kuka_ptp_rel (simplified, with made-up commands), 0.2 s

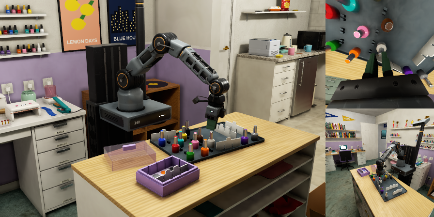R joints -11 44 83 -2 62 -11, 561 92 108, -12 -6 -99, -40 92 -1, 14. Torso joints 577. Base. Camera 1461 -971 622, -72 62 -30, 65 76 0

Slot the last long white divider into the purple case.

PTP_REL {A1 -5.39, A2 -1.79, A3 3.18, A4 1.95, A5 -3.78, A6 14.71}
